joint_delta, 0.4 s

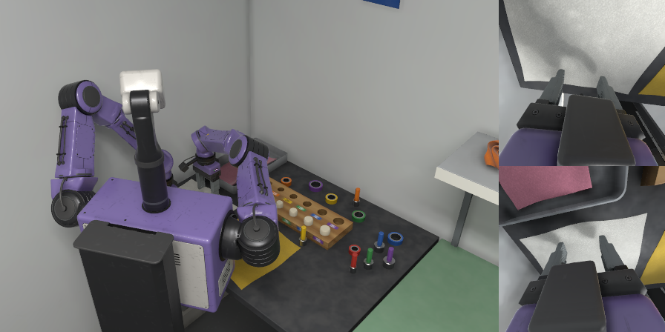R joints 107 -16 42 51 119 77 -125, 559 75 34, 0 0 -100, -48 -88 0, 64. L joints 144 13 21 125 -35 -37 31, 399 164 35, 0 0 -100, -48 -87 0, 64. Torso joints 687. Base. Camera -810 -491 1159, 79 24 -57, 28 -96 -2

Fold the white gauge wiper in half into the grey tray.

R476496495490494485508500 L473480492493480535502500 B500500500
